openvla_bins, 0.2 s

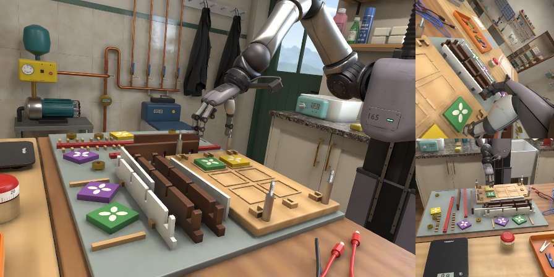R 14 -16 644, -15 96 25, -82 2 -58, 67, tips 13 0 105, 19 79 105, 5 79 105, -9 34 55. Base. Camera 261, 12 -96 -25

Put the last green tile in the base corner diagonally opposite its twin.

128 121 127 128 128 128 213 128 128 128 128 128 128 128 128 128 128 128 128 128 128 128
